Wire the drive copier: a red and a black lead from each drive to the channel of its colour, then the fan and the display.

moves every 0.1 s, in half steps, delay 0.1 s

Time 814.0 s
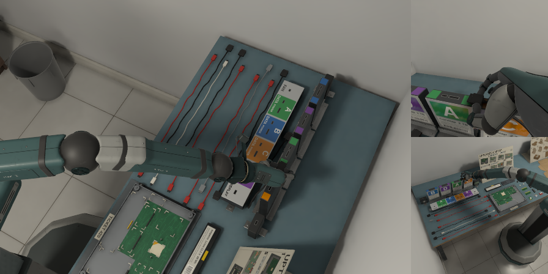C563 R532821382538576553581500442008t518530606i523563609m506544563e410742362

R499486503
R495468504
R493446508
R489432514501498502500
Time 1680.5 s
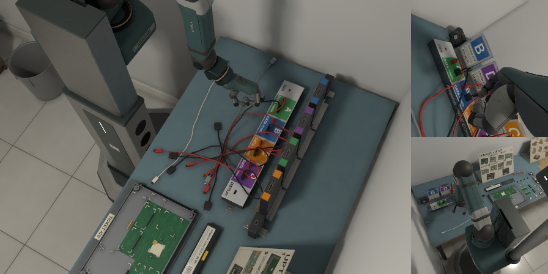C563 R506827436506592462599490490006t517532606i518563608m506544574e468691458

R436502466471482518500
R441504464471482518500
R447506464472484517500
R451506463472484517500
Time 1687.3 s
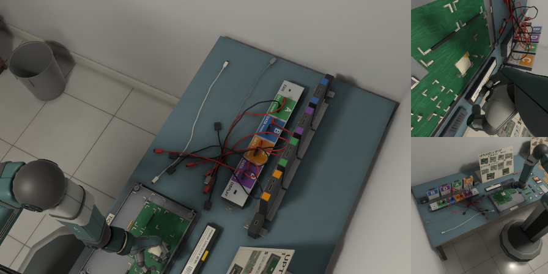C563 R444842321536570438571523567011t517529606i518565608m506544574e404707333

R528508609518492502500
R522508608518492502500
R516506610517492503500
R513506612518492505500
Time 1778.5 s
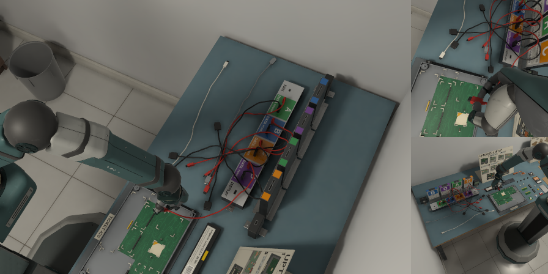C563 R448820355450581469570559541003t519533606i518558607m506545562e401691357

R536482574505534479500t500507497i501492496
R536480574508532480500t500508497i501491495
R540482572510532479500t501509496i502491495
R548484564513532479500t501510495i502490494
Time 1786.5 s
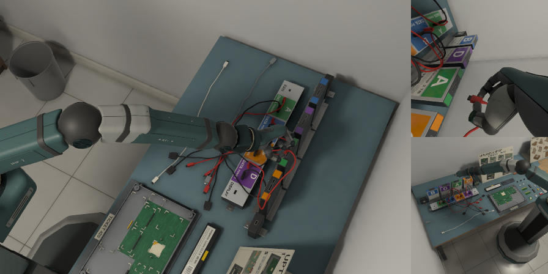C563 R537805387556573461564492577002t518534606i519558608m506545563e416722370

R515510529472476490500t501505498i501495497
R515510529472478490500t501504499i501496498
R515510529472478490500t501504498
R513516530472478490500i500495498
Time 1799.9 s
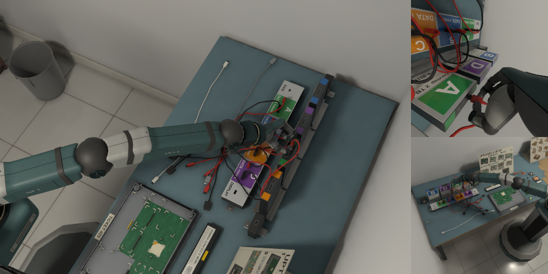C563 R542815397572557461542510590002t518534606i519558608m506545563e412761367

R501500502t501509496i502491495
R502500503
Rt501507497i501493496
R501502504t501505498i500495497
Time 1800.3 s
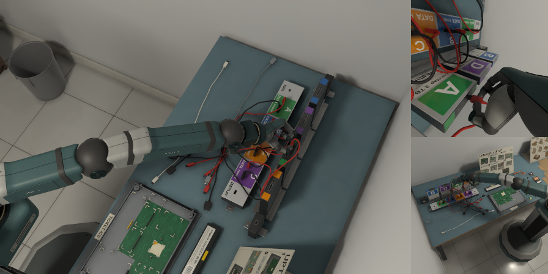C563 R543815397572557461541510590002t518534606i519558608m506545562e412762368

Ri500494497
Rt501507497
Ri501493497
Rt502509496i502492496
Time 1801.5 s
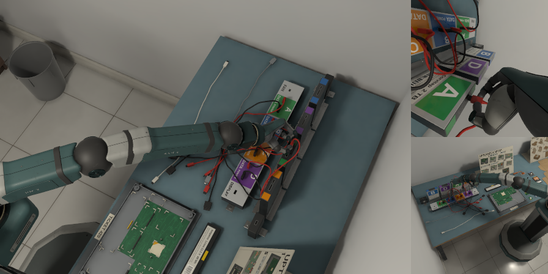C563 R542815397573557462545501589002t518534606i518557608m506545562e411757367

R499504498
R501506497503502498500
hold
R499506498
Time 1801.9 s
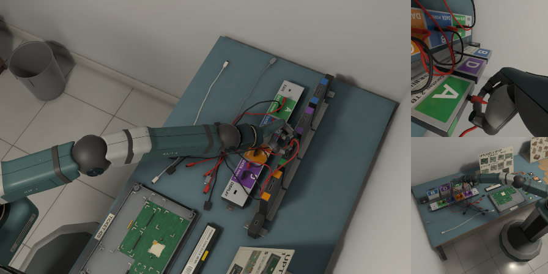C563 R542815397574557463546497589002t518534606i518558608m506545562e411756367

hold
hold
R500504500498500501500
R500502500497498502500
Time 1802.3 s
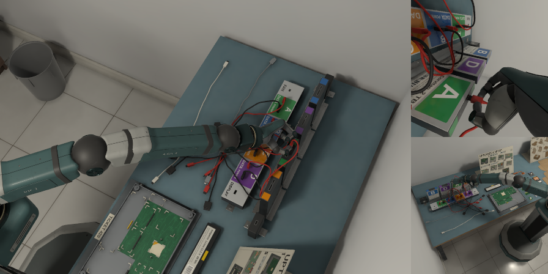C563 R542815397574557463546497588002t518534606i518558608m506545562e411756367

R502502499495498503500
hold
hold
R500504500
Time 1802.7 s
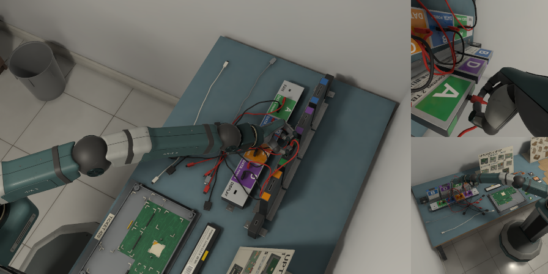C563 R542815397573557463546499589002t518534606i518558608m506545562e411757367

R500506500
R499506498
R499508498502500499500
hold
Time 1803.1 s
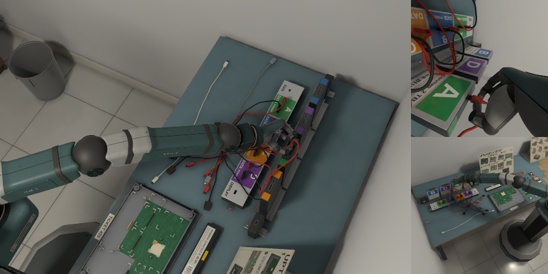C563 R542815397573557463546499589002t518534606i518558608m506545562e411756367

R499508498
hold
hold
hold
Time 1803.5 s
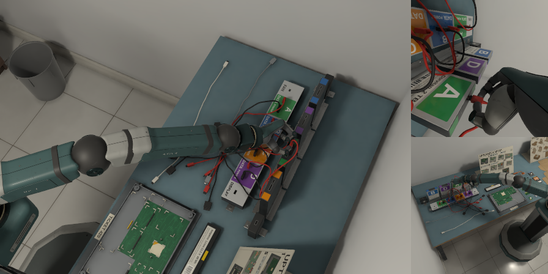C563 R542816397574557463546498589002t518534606i518558608m506545562e411756367

R502508499t502512495i502489494
R502510499501500502500t503514493i503487492
R501510497503502501500t503515493i503486492
R501512497
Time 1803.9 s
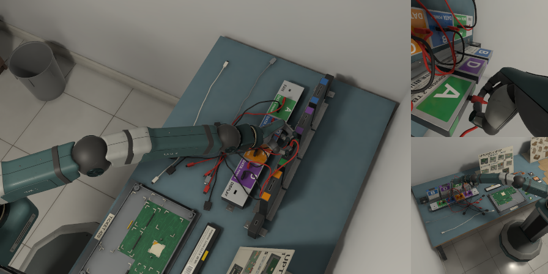C563 R542816397573557463546497588002t517534606i518558608m506545562e411757367

R499512498502500499500
R500514500
R500514500500500500500
R499516498
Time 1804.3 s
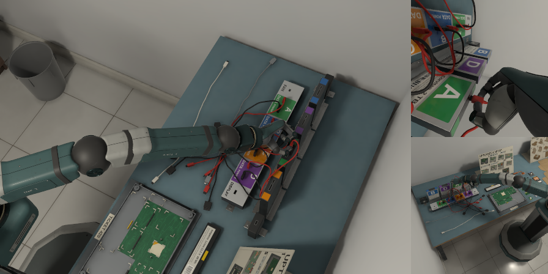C563 R542816397574557463547496588002t517534606i518558608m506545562e411757367

R499516498502502499500
hold
R501518497
hold
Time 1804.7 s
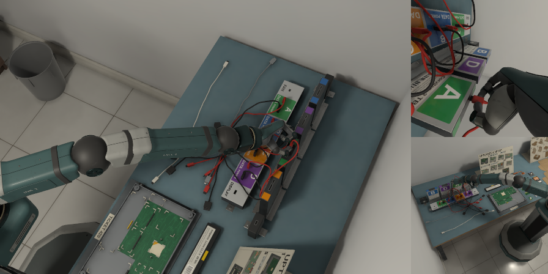C563 R542816397574556464547494588002t516534606i518558608m506545562e411756367

hold
hold
R499518498t505517491i504483489
R499518498501500502500t505518490i504482488
R499520498
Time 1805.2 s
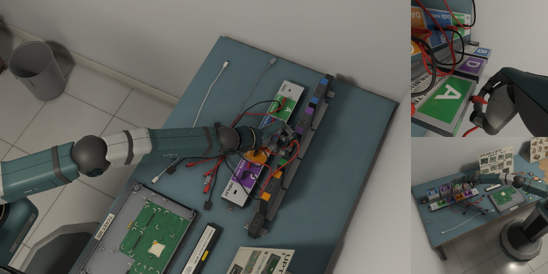C563 R542816397574556464547494588002t517534606i518558608m506545562e411756367

hold
R499522498
R499522498500500500500
R499524498
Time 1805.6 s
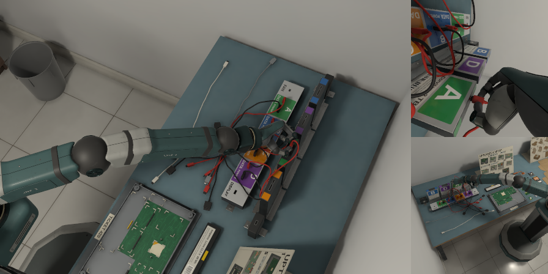C563 R542817396574556464547493588001t516535606i518558608m506545562e411756367

hold
hold
hold
hold
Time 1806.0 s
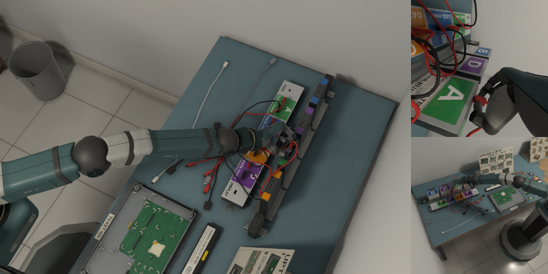C563 R542818396574556464548493588001t517535606i518557608m506545562e411757367

R500510500
R500508500t504514493i503487492
R500504500t501505498i501495498
R500502500500500500500t500499500i500501500
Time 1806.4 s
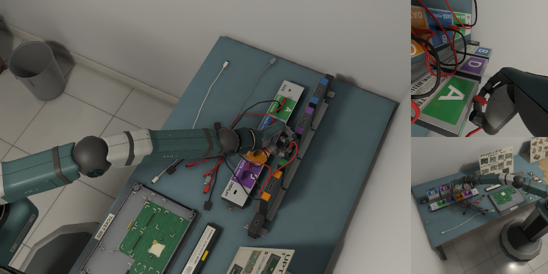C563 R542818396574557464548493588001t518534606i518557607m506545562e411757367

Rt500497500i500503500
Rt500495500i500504500
hold
hold
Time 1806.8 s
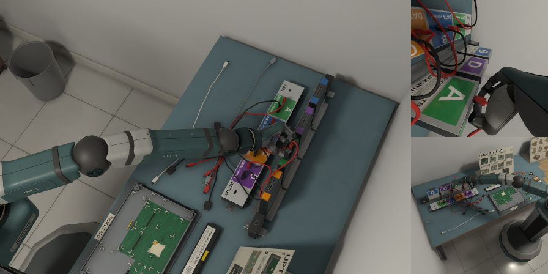C563 R542818396574557464548493588007t517531606i518561608m506545562e411757367

Rt500501500i499503500m500499505
Rt500501500m500499506
Rm500500506
Rm500500506
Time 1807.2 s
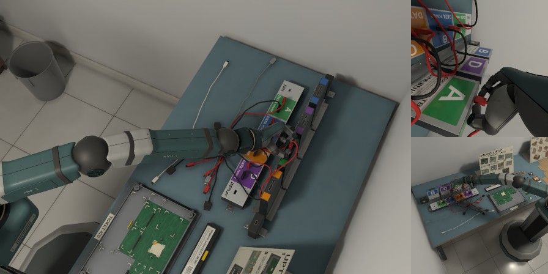C563 R542818396574557464548493588008t517530606i518564608m506544567e411757367

R498498501m500500506
R492486506m500499506
R482472510500498500500m500500504
R471454515
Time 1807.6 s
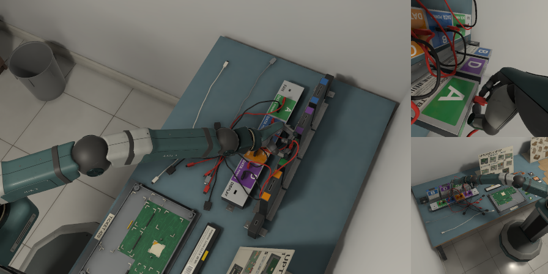C563 R541816397574557464547493588008t517530606i517565608m506543574e411752367

R461448517501496502500
R436468517494494509500
R412500514488492518500m500500499
R402526506483490521500
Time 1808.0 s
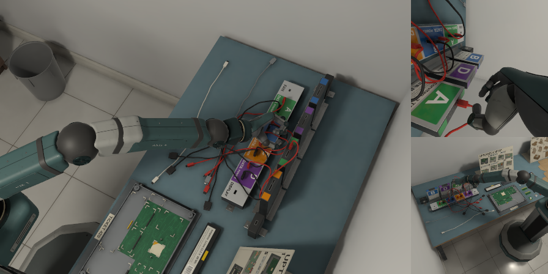C563 R530809401574558466544497590009t517530606i517565608m506543575e405733368

R402542499481490522500
R405548495481490522500
R402546492481490522500
R400544488481490522500
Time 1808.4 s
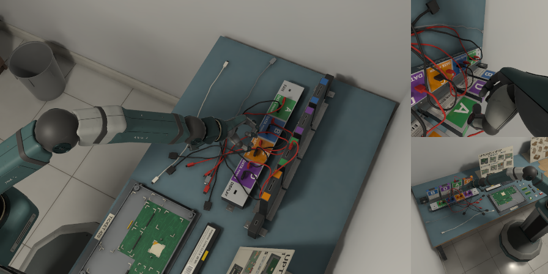C563 R509817400567564464536515592008t517530606i517565608m506543574e399722369

R401540486483490521500
R399538484483490521500
R398534482485488520500
R398530478485490520500
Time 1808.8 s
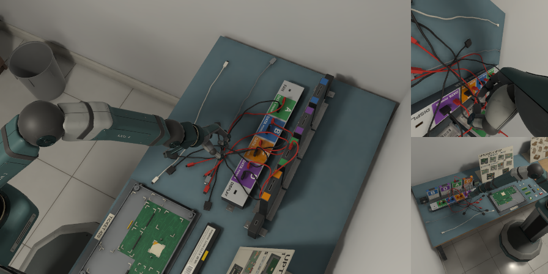C563 R487825397561569461525530592008t517530606i517565608m506543574e393714369

R405526478486490519500
R439518486492494513500
R478508496
R497504499499500503500
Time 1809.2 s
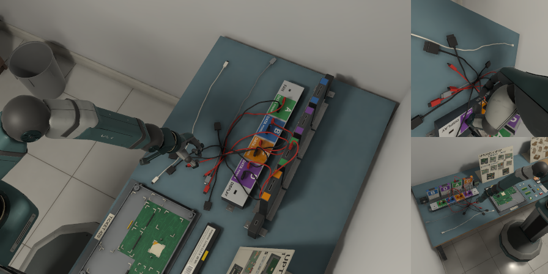C563 R471830394556572459516539591008t517530606i517565608m506543574e389710369

hold
R500502493498500504500t499494501i499505500
R491506458491500511500i499506500
R480512421484500523500t500494501
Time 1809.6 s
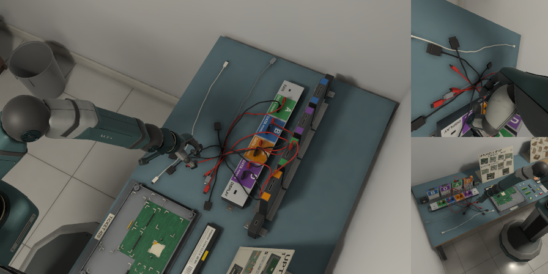C563 R471830392554573458515541590012t517528606i517567608m506543574e389710367

R472514403480500531500t500498500
R467512399481498532500
R461506401484498533500
R457502401485498535500
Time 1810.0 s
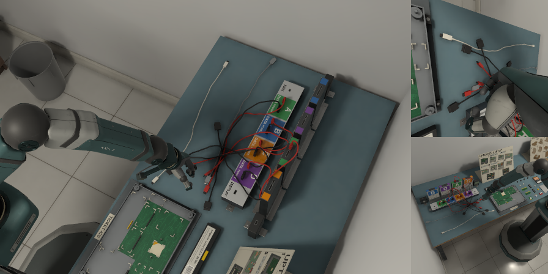C563 R464833372539576448504555584018t517524607i517570608m506543574e391708360

R451498403488498535500
R447494405490498538500
R444490410493498539500
R440486415494498538500
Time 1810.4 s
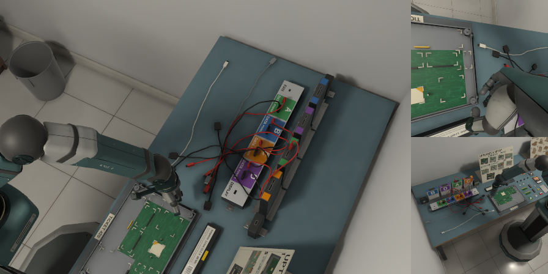C563 R452833352520579442487561578018t517524607i517571608m506543574e391707352

R436482420497498538500
R435478426500498539500
R434472431503498539500
R436472442505498535500
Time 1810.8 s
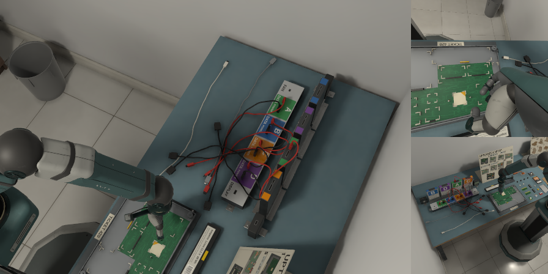C563 R438829335499581442469555577018t517524607i517571608m506543574e390706343

R460482467504500524500
hold
R499498506499500503500
hold
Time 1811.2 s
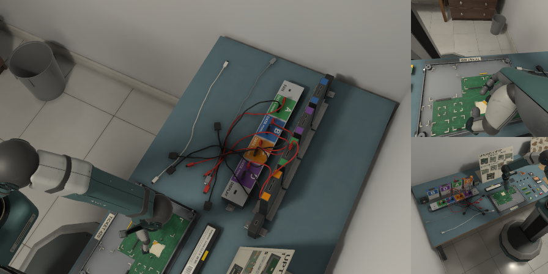C563 R430826329488582444461549578018t517524607i517571608m506543574e390706341

hold
B504500499
B510500498
B518500496
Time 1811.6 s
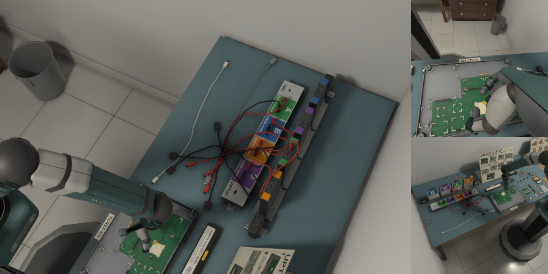C563 R431825330488582444462549578018t517524607i517571608m506543574e391706342

B525500495
B532500493
B539500492
B545500490
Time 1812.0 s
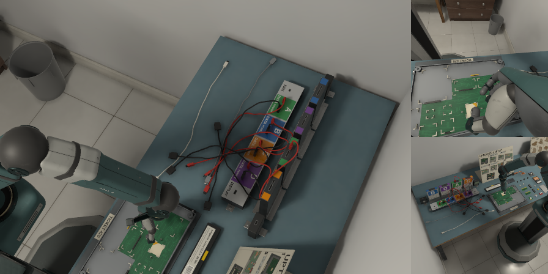C563 R436825339488582444463549579018t517524607i517571608m506543574e396706353

B551499489
B556499488
B561499488
B565499488
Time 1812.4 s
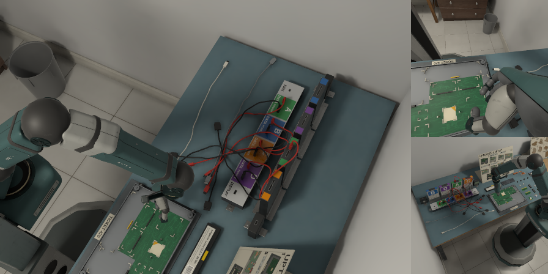C563 R446825355486582444465549580018t517524607i517571608m506543574e407706372

R500500500 B568499487
B570499487
B572499486
B573499485
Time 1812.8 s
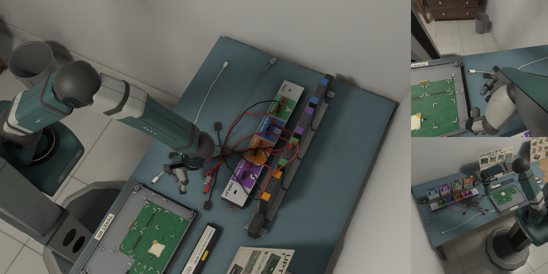C563 R459825376483582445469549582018t517524607i517571608m506543574e422706395

B574499485
B573499485
B572499486
B570499486
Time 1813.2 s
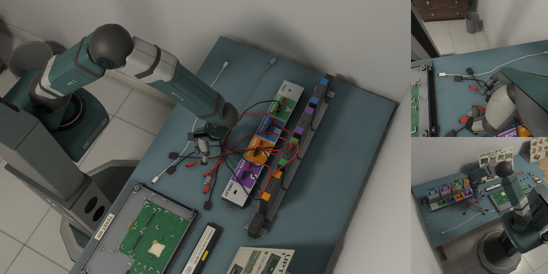C563 R475825399481582446472549583018t517524607i517571608m506543574e438706419

B567499487
B563499487
B558499488
B554499490
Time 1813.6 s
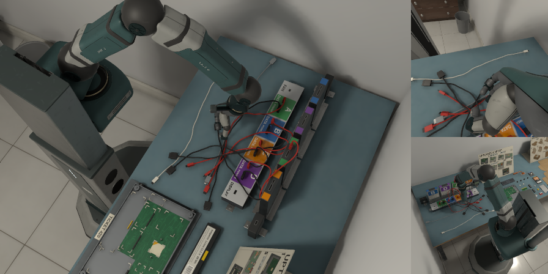C563 R490825418479582446476549584018t517524607i517571608m506543574e454706439

B549499491
B543500492
B536500494
B530500494
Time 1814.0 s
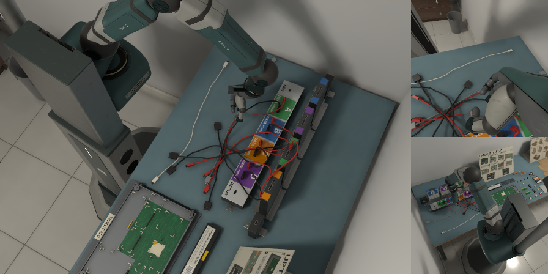C563 R501825432477582447478549584018t517524607i517571608m506543574e465706452

B523500494
B515500496
B507500498
hold
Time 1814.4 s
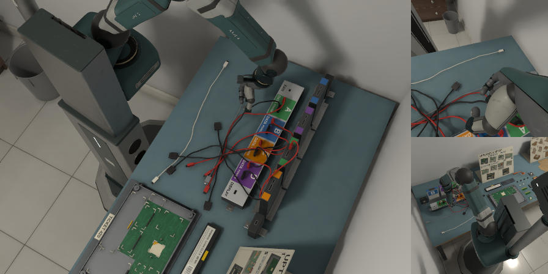C563 R506825437476582447479549585018t517524607i517571608m506543574e469706457

hold
hold
hold
R471518470505506510500
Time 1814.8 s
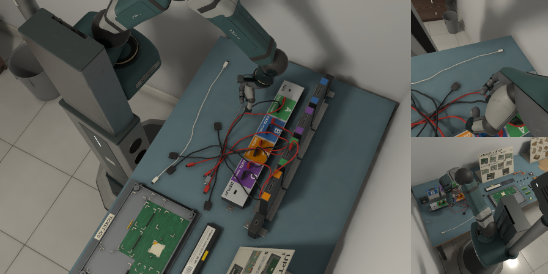C563 R506825437477582447479549585018t517524607i517571608m506543574e469706457

R442536439512510519500
R427542426515514522500
R424542434516514521500
R419540446518514522500
